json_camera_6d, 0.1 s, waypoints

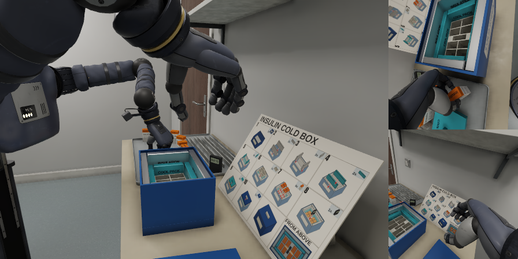R 9 -36 367, 0 72 69, 85 -36 38, 44, tips 15 17 124, 21 76 125, 4 76 125, -13 76 121, -27 79 109. L -143 103 888, -25 82 52, -83 -46 31, 11, tips 15 -28 124, 16 -66 125, 6 -43 70, -10 -40 62, -21 -39 56. Base. Camera 435, 2 -96 -27
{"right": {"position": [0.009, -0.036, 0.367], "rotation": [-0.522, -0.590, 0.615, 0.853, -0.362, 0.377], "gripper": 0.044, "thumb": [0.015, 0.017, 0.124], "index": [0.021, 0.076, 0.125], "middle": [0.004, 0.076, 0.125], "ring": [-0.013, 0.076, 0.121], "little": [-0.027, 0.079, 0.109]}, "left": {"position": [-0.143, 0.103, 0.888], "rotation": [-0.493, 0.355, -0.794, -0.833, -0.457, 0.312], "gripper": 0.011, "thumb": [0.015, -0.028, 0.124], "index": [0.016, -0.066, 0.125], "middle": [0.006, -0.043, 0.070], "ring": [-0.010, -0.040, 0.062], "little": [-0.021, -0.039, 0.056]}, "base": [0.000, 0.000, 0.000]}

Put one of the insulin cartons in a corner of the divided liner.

{"right": {"position": [0.008, -0.037, 0.367], "rotation": [-0.524, -0.589, 0.615, 0.852, -0.364, 0.377], "gripper": 0.043, "thumb": [0.015, 0.018, 0.124], "index": [0.021, 0.076, 0.125], "middle": [0.004, 0.076, 0.125], "ring": [-0.012, 0.076, 0.122], "little": [-0.027, 0.079, 0.109]}, "left": {"position": [-0.137, 0.035, 0.861], "rotation": [-0.486, 0.357, -0.798, -0.837, -0.452, 0.308], "gripper": 0.000, "thumb": [0.016, -0.036, 0.122], "index": [0.017, -0.056, 0.123], "middle": [0.006, -0.043, 0.066], "ring": [-0.010, -0.040, 0.058], "little": [-0.021, -0.040, 0.053]}, "base": [0.000, 0.000, 0.000]}
